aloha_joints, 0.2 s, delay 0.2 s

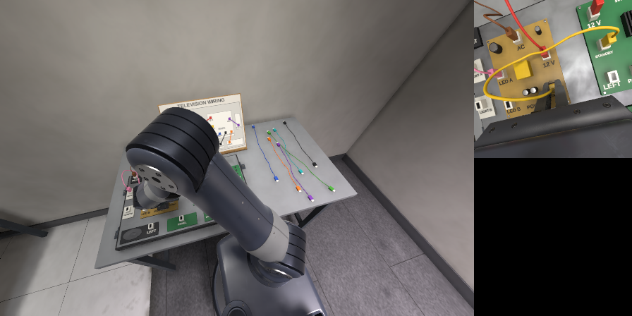R joints -56 40 99 -38 33 87, 378 340 77, 40 -1 -92, -1 -100 1, 11. Torso joints 502. Base. Head -15 51. Camera 14 135 722, 61 -16 -78, -26 -97 0
[-0.981, 0.698, 1.727, -0.661, 0.584, 1.522, 0.10, 0.502, 0.000, 0.000, 0.000, -0.262, 0.889]

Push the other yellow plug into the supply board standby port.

[-0.980, 0.695, 1.729, -0.660, 0.585, 1.519, 0.24, 0.502, 0.000, 0.000, 0.000, -0.261, 0.888]
